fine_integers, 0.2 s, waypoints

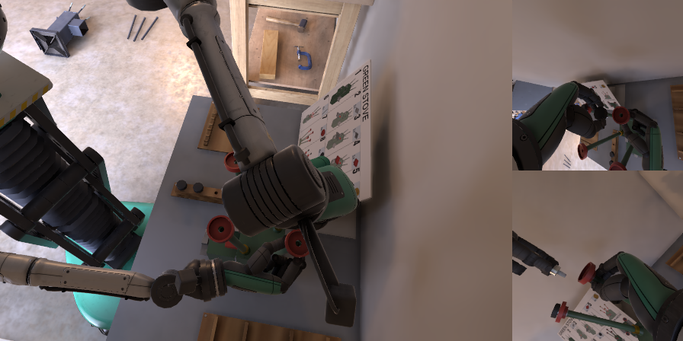R 605 158 346, 13 99 5, 97 -12 -20, 0, tips 16 45 123, 24 52 125, 5 46 121, -10 43 56, -22 42 51. L 608 158 447, -22 0 -98, -50 -86 11, 20, tips 14 -30 124, 23 -65 125, 7 -65 125, -10 -43 56, -22 -42 51. Base. Camera 633 -29 883, -26 42 -87, 84 55 2
60548,15847,34551,-13383,-9568,-11803,0,1617,4529,12259,2409,5235,12521,521,4601,12084,-1003,4299,5590,-2187,4193,5064,60844,15750,44747,29594,-8105,-3265,2007,1431,-2997,12365,2341,-6512,12495,652,-6496,12513,-975,-4265,5566,-2204,-4191,5068,0,0,0

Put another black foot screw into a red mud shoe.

60664,15088,34391,-13428,-9560,-11844,0,2028,7934,10158,1742,2988,11384,494,3509,11324,-1016,4325,5580,-2151,4194,5056,61916,14009,43001,30041,-8699,-3273,517,1904,-6109,11061,2089,-4796,11899,608,-4893,11813,-991,-4209,5604,-2172,-4192,5068,-2,13,1
